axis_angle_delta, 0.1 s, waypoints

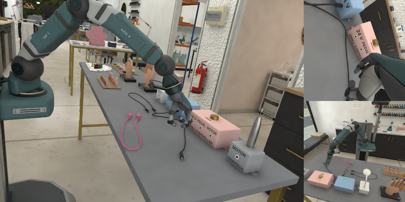R 524 -435 58, -25 -36 -90, 97 -10 -23, 12, tips 17 28 106, 18 66 107, 6 43 74. Base. Camera 24 -990 396, 52 79 -32, 85 -50 14

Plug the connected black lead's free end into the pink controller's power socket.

position: -2.3 -4.7 0.1; rotation: 0.12 -0.42 -0.90 16.0; gripper: 1.3; thumb: 0.0 -0.1 0.0; index: -0.1 0.0 0.0; middle: 0.0 0.0 0.0
base: 0.1 0.0 0.0
